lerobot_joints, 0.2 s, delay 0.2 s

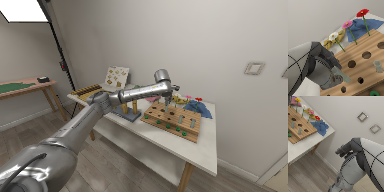R joints 14 106 31 111 -76 91 -148, 413 -383 371, 0 0 -100, 100 0 0, 104, tips 9 -10 133, 25 112 135, 7 113 135, -11 113 131. L joints 76 42 -56 98 55 -83 59, 745 86 172, 0 0 -100, -99 15 0, 14, tips 16 -36 134, 26 -66 135, 7 -66 135, -11 -46 60. Torso joints 614. Base. Head 21 27. Camera 140 30 523, 83 32 -45, 36 -93 0
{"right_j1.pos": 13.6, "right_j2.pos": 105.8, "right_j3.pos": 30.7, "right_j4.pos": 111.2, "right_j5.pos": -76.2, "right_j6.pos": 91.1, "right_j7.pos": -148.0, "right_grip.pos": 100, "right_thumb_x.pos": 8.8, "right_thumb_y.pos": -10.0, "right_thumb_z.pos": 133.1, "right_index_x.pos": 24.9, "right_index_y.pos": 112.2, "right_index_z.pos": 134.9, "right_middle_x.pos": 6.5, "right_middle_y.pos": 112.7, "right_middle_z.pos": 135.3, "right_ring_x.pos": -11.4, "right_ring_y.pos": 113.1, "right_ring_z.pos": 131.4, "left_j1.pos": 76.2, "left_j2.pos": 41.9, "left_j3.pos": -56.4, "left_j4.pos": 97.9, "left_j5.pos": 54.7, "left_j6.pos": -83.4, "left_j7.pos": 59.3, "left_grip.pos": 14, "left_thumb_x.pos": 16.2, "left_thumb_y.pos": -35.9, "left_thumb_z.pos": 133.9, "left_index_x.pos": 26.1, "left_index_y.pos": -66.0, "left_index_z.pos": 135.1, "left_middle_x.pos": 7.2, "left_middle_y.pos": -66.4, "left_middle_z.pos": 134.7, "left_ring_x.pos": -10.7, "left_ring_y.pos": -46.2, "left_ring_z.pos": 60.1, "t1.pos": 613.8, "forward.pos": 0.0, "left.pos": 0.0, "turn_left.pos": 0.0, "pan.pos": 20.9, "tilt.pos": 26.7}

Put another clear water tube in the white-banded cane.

{"right_j1.pos": 13.6, "right_j2.pos": 105.8, "right_j3.pos": 30.8, "right_j4.pos": 111.2, "right_j5.pos": -76.2, "right_j6.pos": 91.1, "right_j7.pos": -148.1, "right_grip.pos": 100, "right_thumb_x.pos": 8.8, "right_thumb_y.pos": -9.9, "right_thumb_z.pos": 133.1, "right_index_x.pos": 24.9, "right_index_y.pos": 112.2, "right_index_z.pos": 134.9, "right_middle_x.pos": 6.5, "right_middle_y.pos": 112.7, "right_middle_z.pos": 135.4, "right_ring_x.pos": -11.4, "right_ring_y.pos": 113.0, "right_ring_z.pos": 131.4, "left_j1.pos": 77.5, "left_j2.pos": 50.0, "left_j3.pos": -51.3, "left_j4.pos": 97.4, "left_j5.pos": 60.1, "left_j6.pos": -86.6, "left_j7.pos": 55.5, "left_grip.pos": 0, "left_thumb_x.pos": 16.2, "left_thumb_y.pos": -48.1, "left_thumb_z.pos": 130.2, "left_index_x.pos": 24.7, "left_index_y.pos": -60.0, "left_index_z.pos": 133.3, "left_middle_x.pos": 6.9, "left_middle_y.pos": -60.9, "left_middle_z.pos": 132.4, "left_ring_x.pos": -10.7, "left_ring_y.pos": -46.0, "left_ring_z.pos": 60.4, "t1.pos": 613.7, "forward.pos": -0.1, "left.pos": -0.2, "turn_left.pos": 0.0, "pan.pos": 20.8, "tilt.pos": 26.7}
